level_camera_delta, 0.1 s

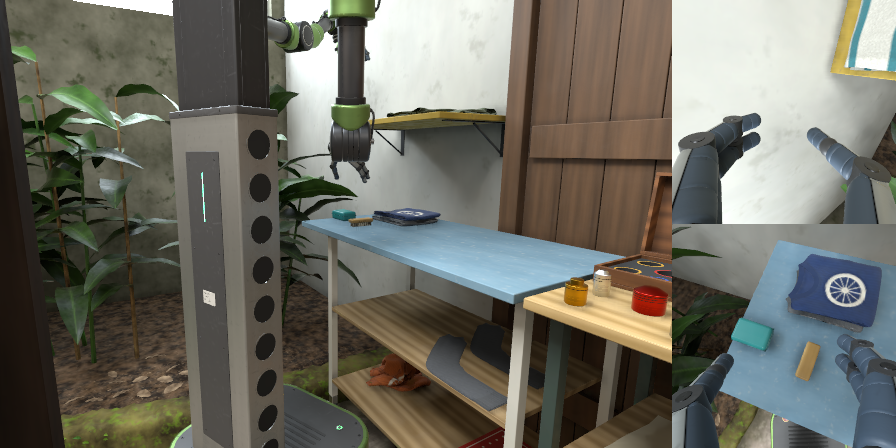R 54 94 1510, 32 84 44, 80 0 -59, 114, tips 0 -66 146, 12 65 147, -12 65 147. L 121 -388 1945, 72 53 45, -45 85 -28, 50, tips 0 34 145, 12 -33 147, -12 -33 146. Base. Camera 1073, 0 18 98, 100 0 0

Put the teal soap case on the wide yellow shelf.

R493509514499506501499t500500500i500500500m500499500 L500500500500500500499t500500500i500500500m500500500 B500500500
